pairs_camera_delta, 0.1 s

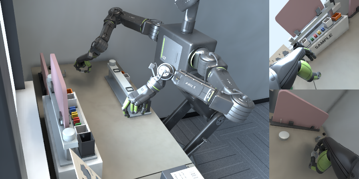R -316 -105 1596, -11 84 53, -95 -25 19, 12, tips 17 28 107, 18 65 108, 6 44 65, -10 42 57, -22 41 52. L 2 97 1102, -10 85 52, 95 -8 32, 51, tips 15 -14 124, 24 -80 125, 6 -80 125, -10 -41 66, -21 -39 60. Base. Camera 879, 10 -84 -53

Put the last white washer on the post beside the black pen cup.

R: position x=+51 y=+17 z=-38 rotation rx=+0.0 ry=-1.0 rz=-1.3 grip=-12 thumb thumb_x=+0 thumb_y=+3 thumb_z=-2 index index_x=+1 index_y=-6 index_z=-2 middle middle_x=+0 middle_y=+0 middle_z=+0 ring ring_x=+0 ring_y=+0 ring_z=+1 little little_x=+0 little_y=+0 little_z=+0 | L: position x=+0 y=-1 z=+0 grip=+1 thumb thumb_x=+0 thumb_y=+1 thumb_z=+0 index index_x=+0 index_y=+0 index_z=+0 middle middle_x=+0 middle_y=+0 middle_z=+0 ring ring_x=+0 ring_y=+0 ring_z=+0 little little_x=+0 little_y=+0 little_z=+0 | base forward=+0 left=+0 turn_left=+0.0
